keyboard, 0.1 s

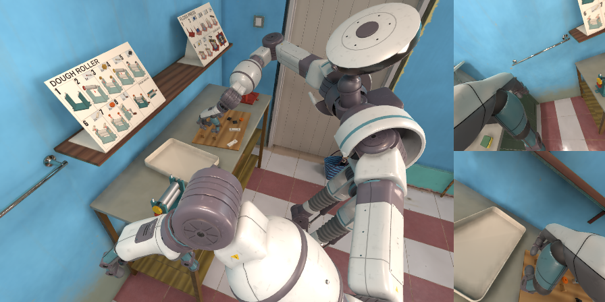R -93 840 1105, -1 100 0, -89 -1 45, 15, tips 25 33 132, 26 82 133, 8 54 91. L -137 501 222, 0 100 0, 100 0 -1, 119, tips 21 14 152, 30 -130 154, 6 -130 154. Base. Camera 1796, 0 67 75, 100 0 0

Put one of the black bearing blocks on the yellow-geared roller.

R> d8 f4 w23 z2 thumb -1 -5 1 index 0 5 2 middle 0 0 2
